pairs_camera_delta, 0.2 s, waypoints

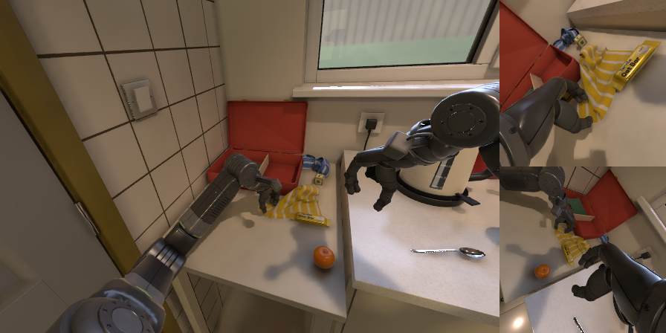R 244 62 430, 7 86 50, -35 -45 82, 46, tips 15 17 124, 24 77 125, 6 78 125, -10 40 66, -21 39 60. L 66 134 706, 7 86 50, -63 43 -65, 37, tips 15 -21 124, 24 -72 126, 6 -74 126, -10 -40 66, -22 -39 60. Base. Head 44 26. Camera 1338, -7 -86 -50

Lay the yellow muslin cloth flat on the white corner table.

R: position x=+0 y=+0 z=+0 grip=-1 thumb thumb_x=+0 thumb_y=+0 thumb_z=+0 index index_x=+0 index_y=+0 index_z=+0 middle middle_x=+0 middle_y=+0 middle_z=+0 little little_x=+0 little_y=+0 little_z=+0 | L: position x=-1 y=+1 z=+1 rotation rx=+0.0 ry=-0.1 rz=-0.1 grip=-1 thumb thumb_x=+0 thumb_y=+0 thumb_z=+0 index index_x=+0 index_y=+1 index_z=+0 middle middle_x=+0 middle_y=+2 middle_z=-1 ring ring_x=+0 ring_y=+0 ring_z=+0 little little_x=+1 little_y=+0 little_z=+0 | base forward=+0 left=+0 turn_left=+0.0 | head pan=-0.2 tilt=+0.0
